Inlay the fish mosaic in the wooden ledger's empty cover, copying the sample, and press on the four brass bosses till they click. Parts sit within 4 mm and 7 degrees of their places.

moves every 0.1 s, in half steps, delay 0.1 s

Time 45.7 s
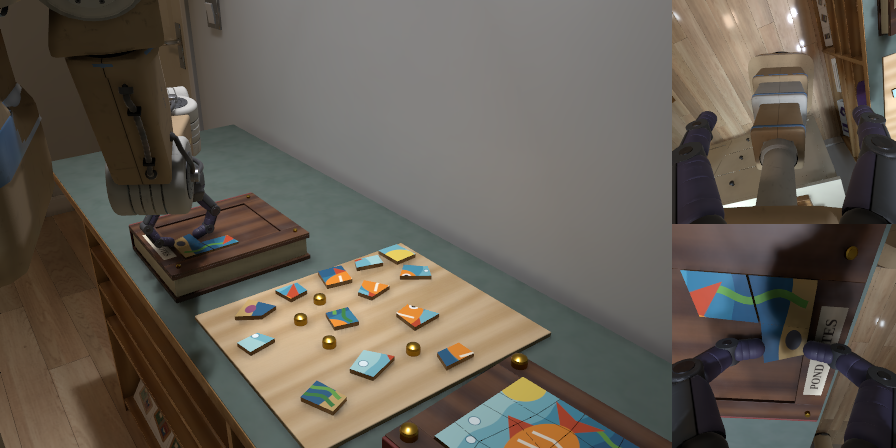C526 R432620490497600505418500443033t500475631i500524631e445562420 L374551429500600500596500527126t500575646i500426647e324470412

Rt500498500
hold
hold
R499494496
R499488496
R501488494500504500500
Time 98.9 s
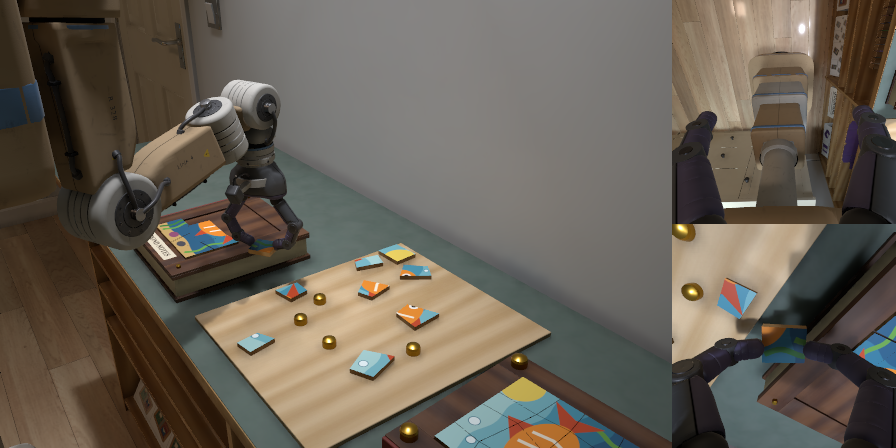C526 R466616478501600499405501532033t500475630i500524630e431572421 L342551446500600500584500555126t500575646i500426647e300470414

R435498563502452502500
R435496563502452502500
R435496561500452502500
R437496562502452502500
R437496561502452502500
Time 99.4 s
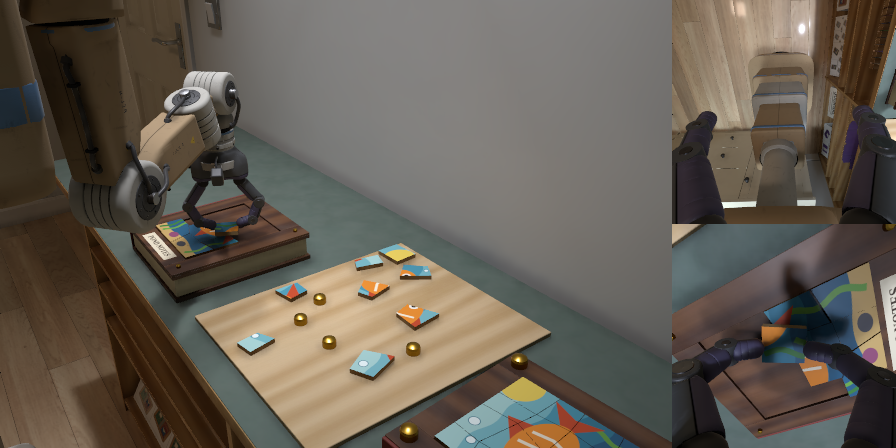C526 R446616498500600499402500481033t500475630i500524630e430572433 L342551446500600500584500555126t500575646i500426647e300470414

R442496554502458502500
R448496549502462502500
R460496537500470502500
R473496526500478502500
R484496514502486500500
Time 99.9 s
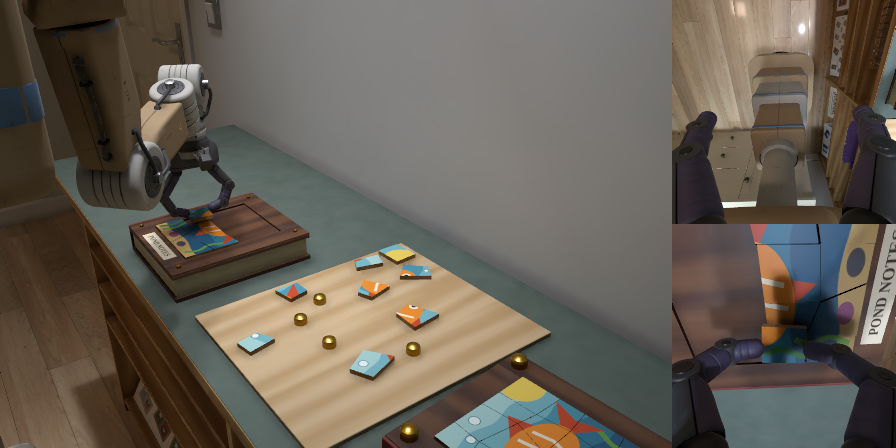C526 R435616510500600499412499452033t500475630i500524630e428570443 L342551446500600500584500555126t500575646i500426647e300470414

R491496505502494500500
R496496501
hold
hold
hold
R500502498
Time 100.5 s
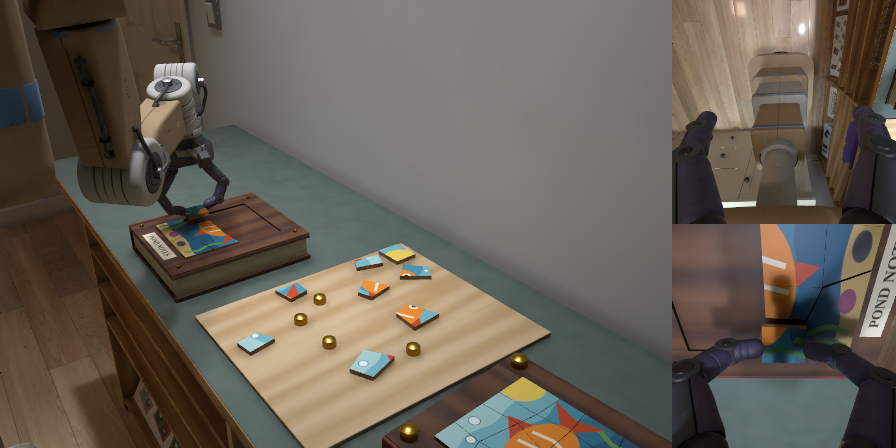C526 R433616512500600500415500448033t500475630i500524630e428570445 L342551446500600500584500555126t500575646i500426647e300470414

R500508498500498500500
R502508498
R501508496
R499506496
R498504496
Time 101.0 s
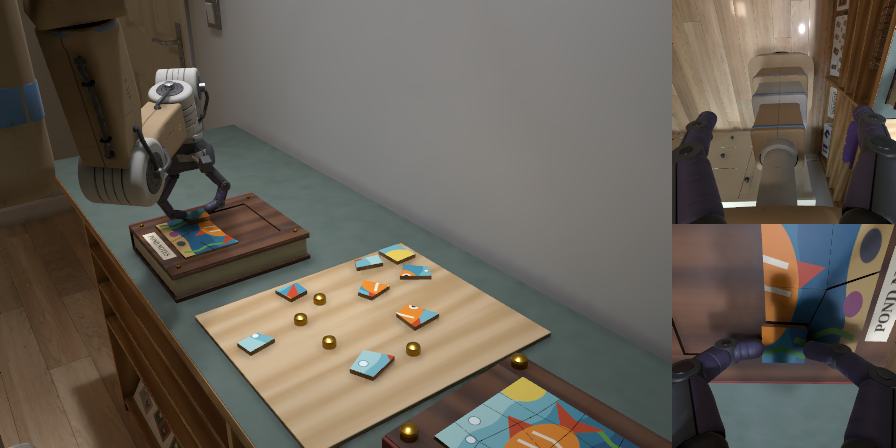C526 R433619512500600500415500447033t500475630i500524630e428570445 L342551446500600500584500555126t500575646i500426647e300470414

hold
R498498496
R498498496
R498498496i500485494
hold
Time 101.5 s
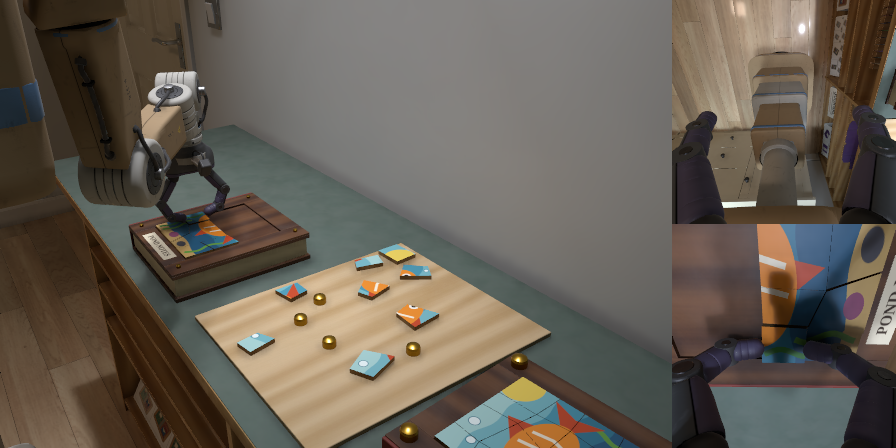C526 R433620511500600500415500447033t500475630i500524630e428570444 L342551446500600500584500555126t500575646i500426647e300470414

hold
Rt500508497i500488496
Rt500503499i500496499
Rt500499500i500501500
Rt500498500i500502500
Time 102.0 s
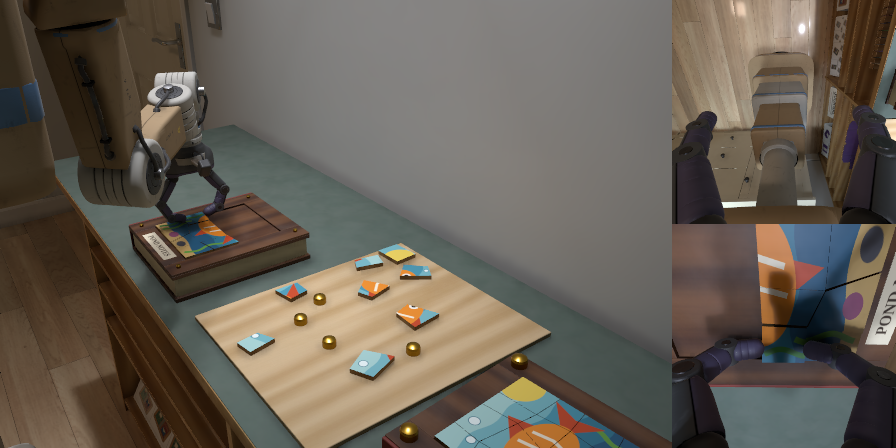C526 R433620511500600500415500447033t500474630i500524631e428570444 L342551446500600500584500555126t500575646i500426647e300470414

hold
hold
hold
R499492496i500501500
R501486496500502500500
R509484489500510500500
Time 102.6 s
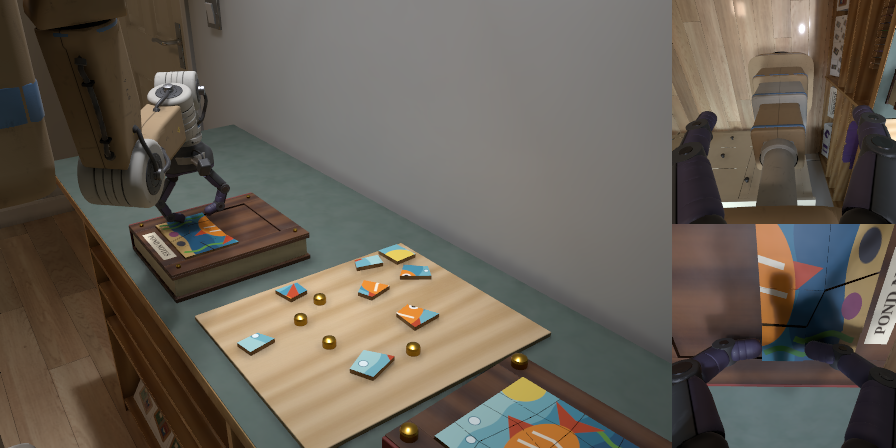C526 R433619511500600500415500447037t500473630i500526631e428570444 L342551446500600500584500555126t500575646i500426647e300470414

R517486476502518500500
R531488460500532500500
R544488448500544500500
R554492437500554500500
R563496427500560500500
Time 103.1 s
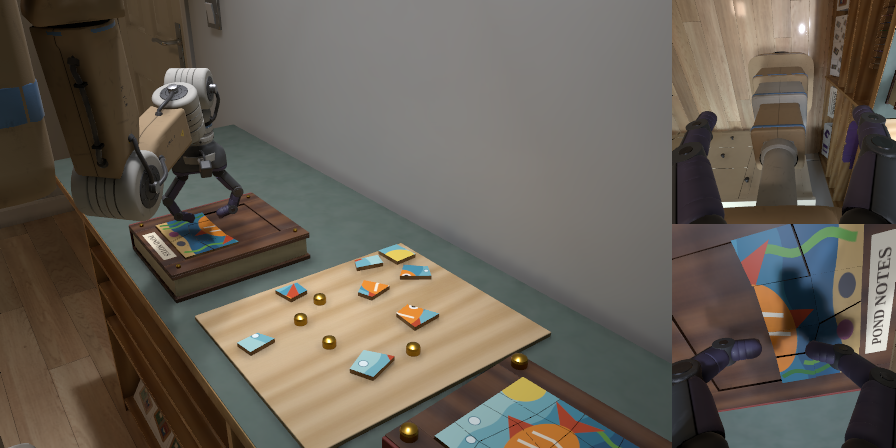C526 R443616500499600501402500480037t500473630i500526631e429572434 L342551446500600500584500555126t500575646i500426647e300470414

R565498423500562500500
R566498421498564498500
R565496423498564498500
R565498425500564500500
R565502425500564500500
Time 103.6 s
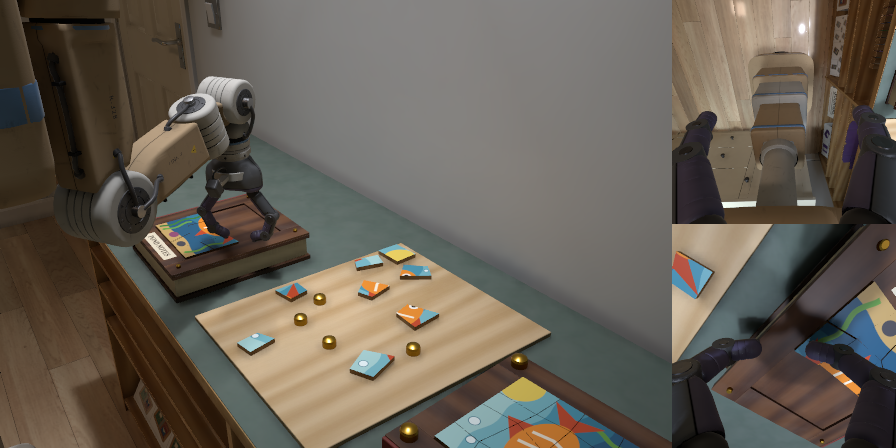C526 R461616479499600501408499540037t500473630i500526631e429572421 L342551446500600500584500555126t500575646i500426647e300470414

R561510428498562498500
R551528439498556498500
R539542455498550498500
R530540466500540498500
R521526473500528498500
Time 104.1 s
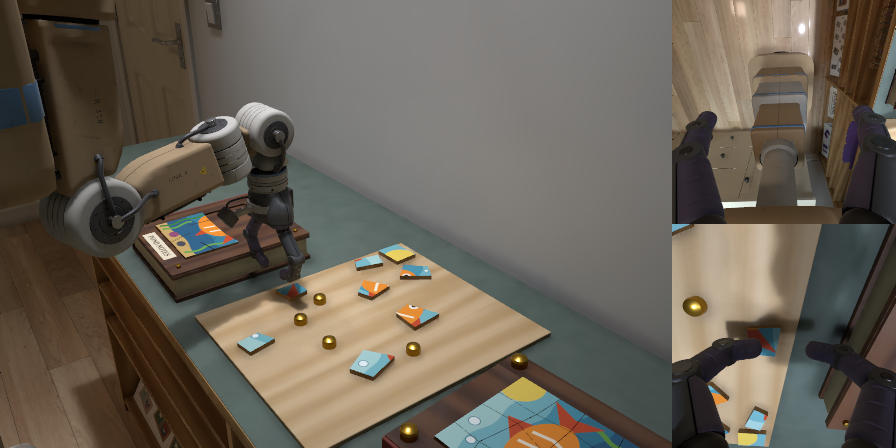C526 R474625465500600501439499579037t500473630i500526631e427572417 L342551446500600500584500555126t500575646i500426647e300470414

R514512480500518500500
R508502487500508500500
R503498494
hold
R500498498
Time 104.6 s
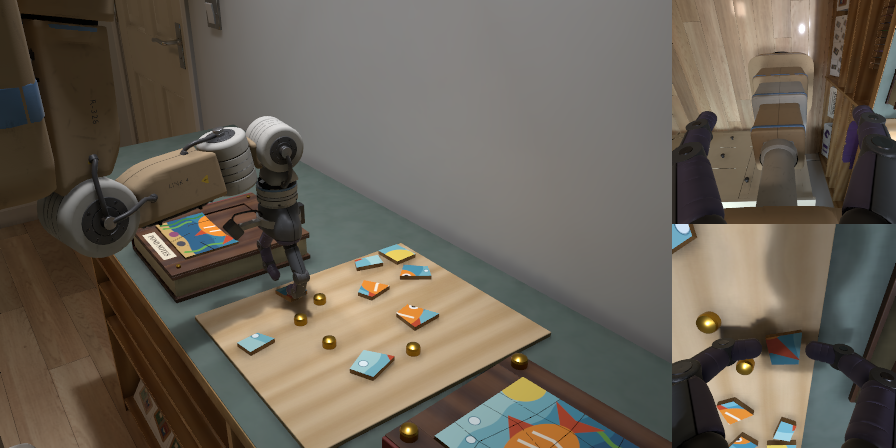C526 R476627462499600500446499584037t500473630i500526631e426572417 L342551446500600500584500555126t500575646i500426647e300470414

hold
R500498498
R502506498500500498500
R502512498
R500512498
R500510498
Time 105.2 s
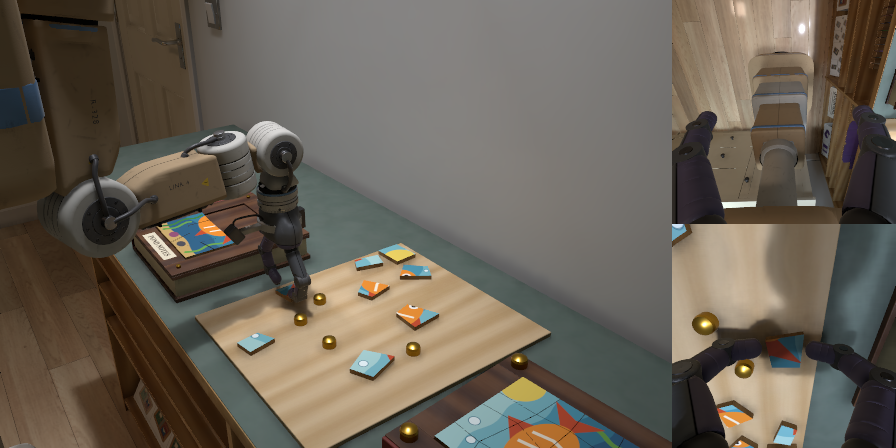C526 R477629462500600500446500584037t500473630i500526631e426572417 L342551446500600500584500555126t500575646i500426647e300470414

R500506498
R500502498
hold
hold
Rt500506500i500495500
hold
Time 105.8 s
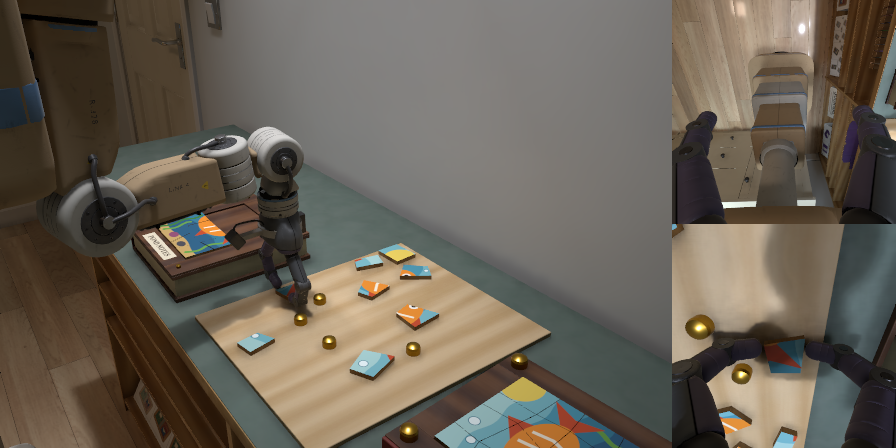C526 R477631462500600500446500584037t500473630i500526631e426572418 L342551446500600500584500555126t500575646i500426647e300470414

Ri500495500
Rt500498499i500499499
Rt500501498i500495498
hold
Rt500503499i500494498
R500496498t500504499i500493498
R500492498t500505498i500492497
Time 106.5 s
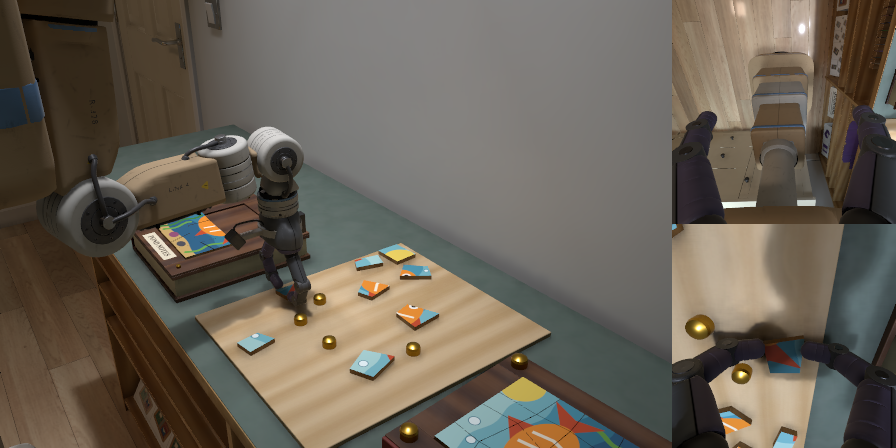C526 R477630462500600500446500584030t500476630i500522630e426572418 L342551446500600500584500555126t500575646i500426647e300470414

R500484498t500506498i500491497
R499480496t500507497i500490496
R499478496
R500478498t500508497i500488495
R500482498t500509496
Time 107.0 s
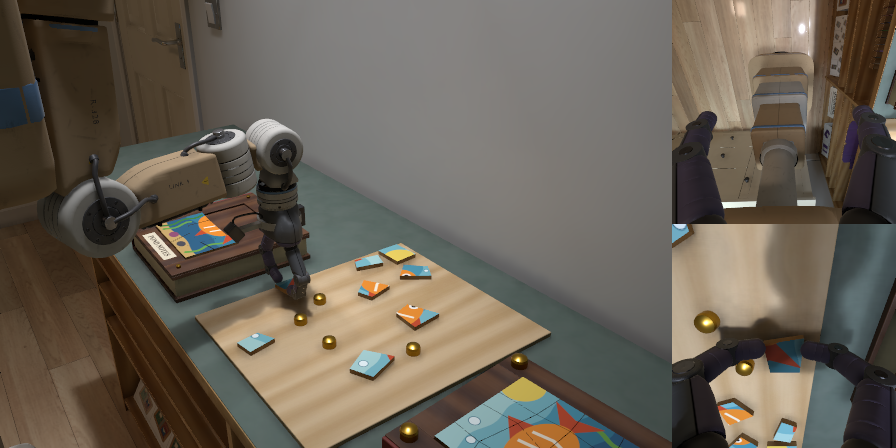C526 R477627462500600500446500584030t500476630i500522631e426572417 L342551446500600500584500555126t500575646i500426647e300470414

R500488498i500487494
Rt500509496i500485493
R500496498i500486493
hold
Ri500487494
R498496498500502500500t500508496
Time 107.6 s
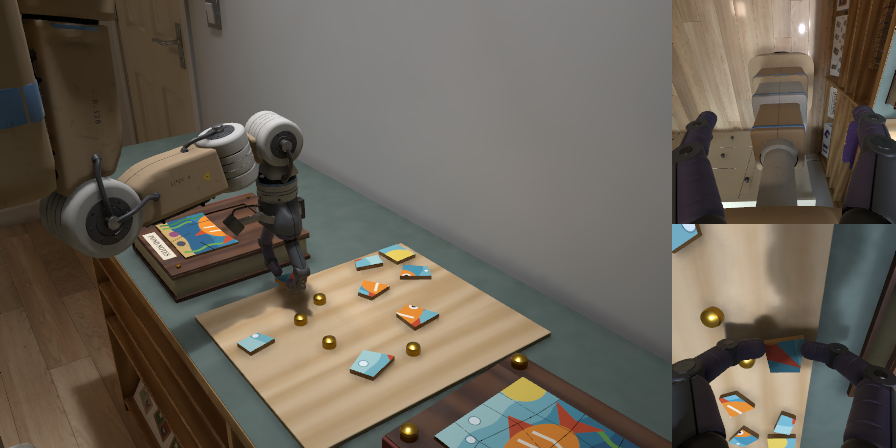C526 R477625462500600500446500584030t500476630i500522631e427572416 L342551446500600500584500555126t500575646i500426647e300470414

R494494503500508500500
R491492509500518500500
R488484518500530500500e526498495
R485474522498538500500
R481466527498548500500
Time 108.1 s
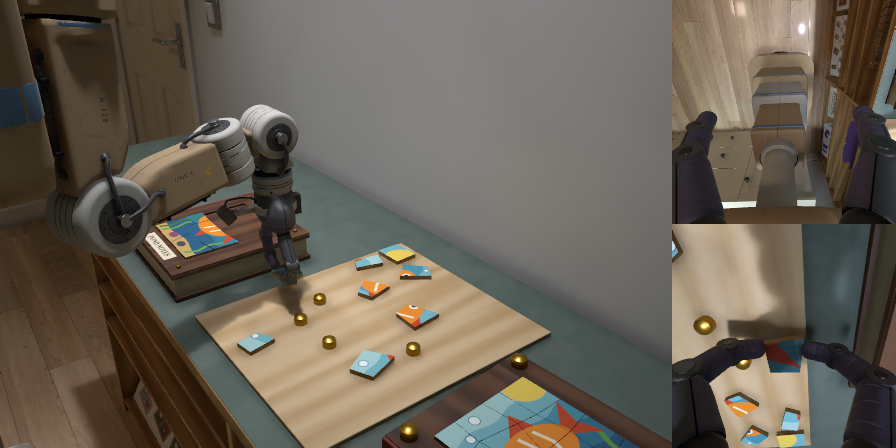C526 R474621466501600499465501594030t500476630i500522631e432571415 L342551446500600500584500555126t500575646i500426647e300470414

R478466531500554500500
R474474536500556500500
R473484540500556500500
R471492542500556500500
R469496542500556500500
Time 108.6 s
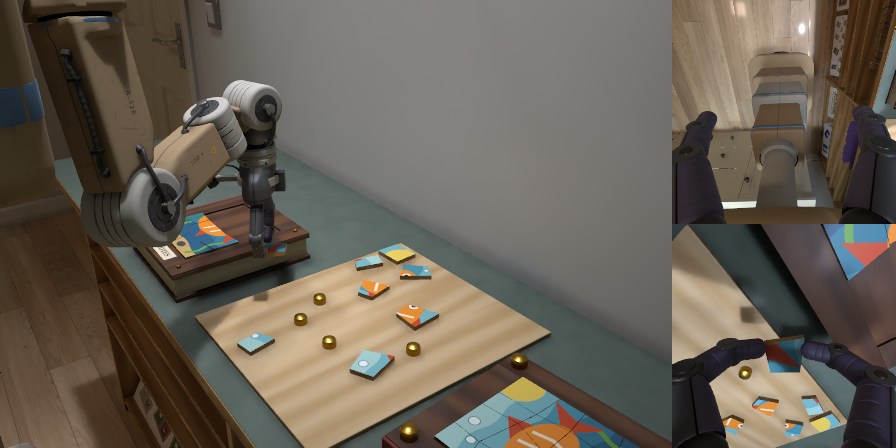C526 R467616477501600497517503598029t500476630i500522631e441571419 L342551446500600500584500555126t500575646i500426647e300470414

R469496542500558500500
R471496542500558500500
R471496542502556500500
R471496544502556500500
R473496540500552500500
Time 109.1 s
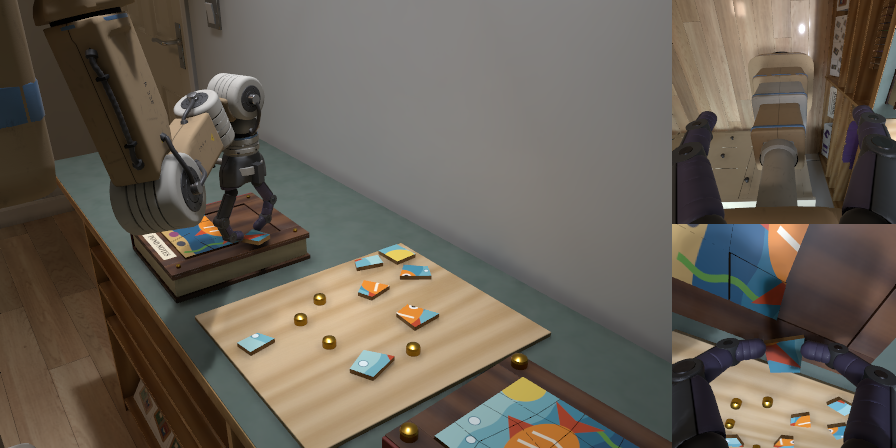C526 R459616490500600496566503575029t500476630i500522631e445571428 L342551446500600500584500555126t500575646i500426647e300470414

R474496534500546498500
R481496525500534498500
R488496516500524500500
R491496509502516500500
R495496505502508500500
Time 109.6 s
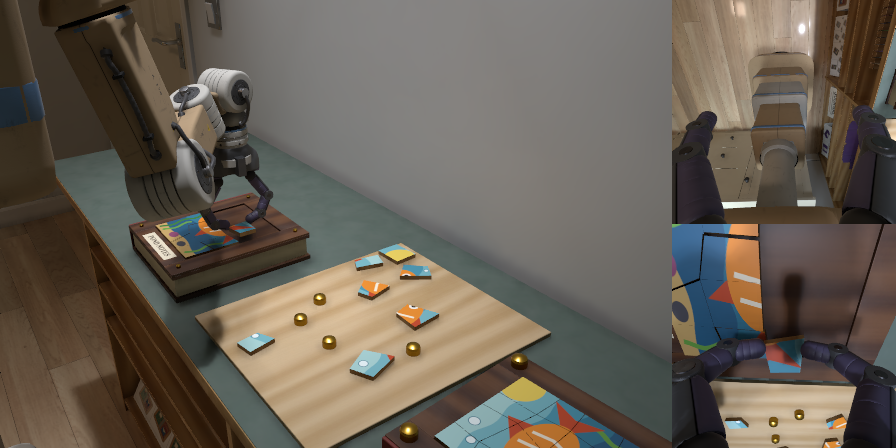C526 R454616496500600495585502553029t500476630i500522631e446570435 L342551446500600500584500555126t500575646i500426647e300470414

hold
R500498498500502502500
hold
hold
R498500498506498497500
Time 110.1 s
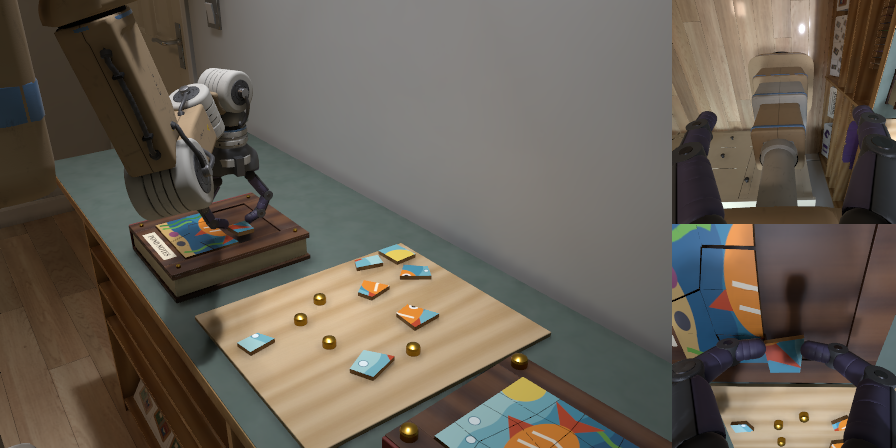C526 R454617497499600496586503550029t500476630i500522631e446570436 L342551446500600500584500555126t500575646i500426647e300470414

R498504498510496497500
R500506498
R500506498
R500506498
R499504496
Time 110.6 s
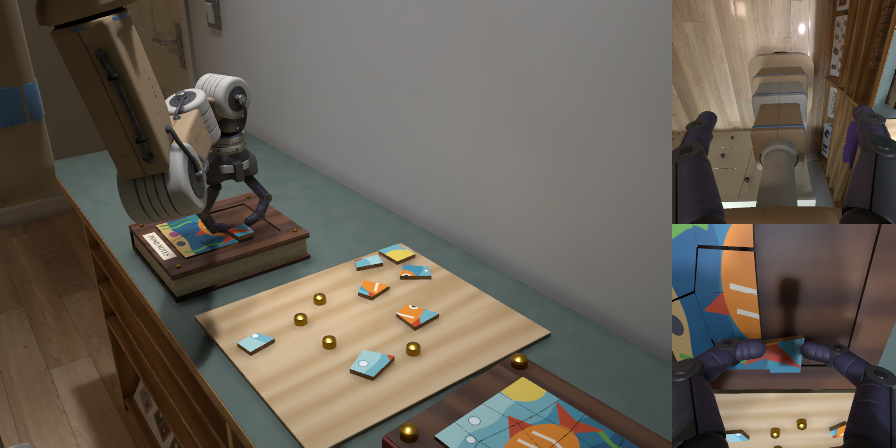C526 R454619497501600500586500552029t500476630i500522631e444570434 L342551446500600500584500555126t500575646i500426647e300470414

R499502494
hold
R499498494
hold
R498496496
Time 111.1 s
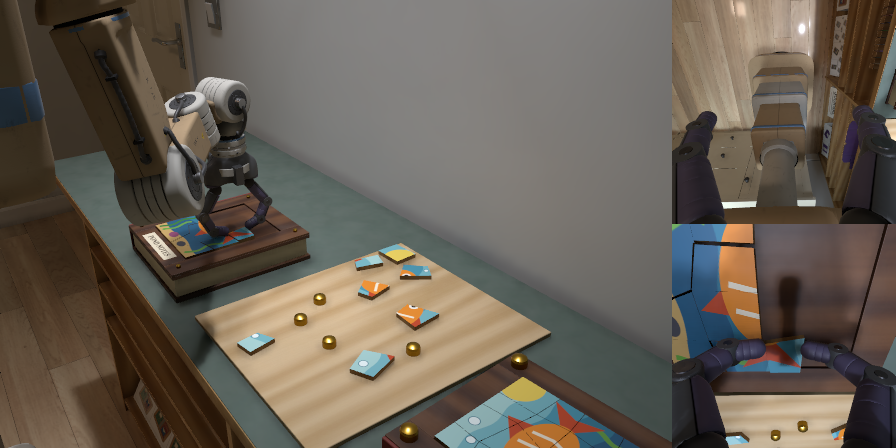C526 R454620497501600500586499552029t500476630i500522631e443571433 L342551446500600500584500555126t500575646i500426647e300470414

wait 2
Rt500506497i500491496
Rt500502499i500497499
Rt500499500i500501500
Rt500497500i500503500
hold
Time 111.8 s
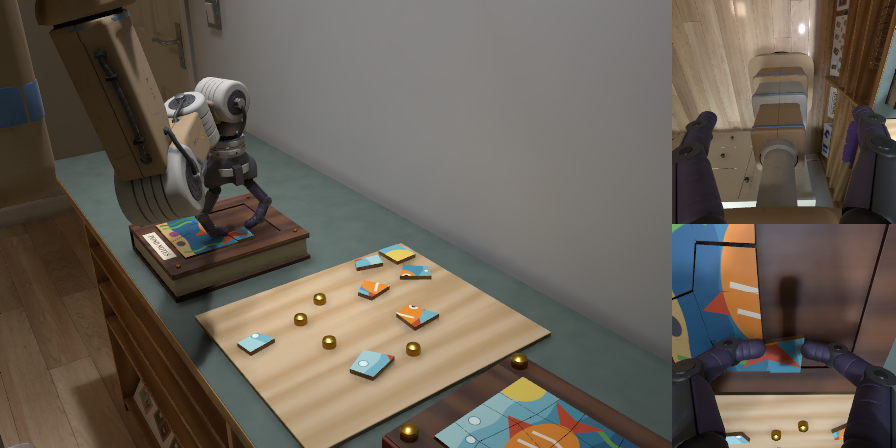C526 R454620497501600500586499552030t500476630i500522631e443571433 L342551446500600500584500555126t500575646i500426647e300470414

Rt500499500
hold
R499492496t500501500
R501488496500502500500
R514486496500508500500
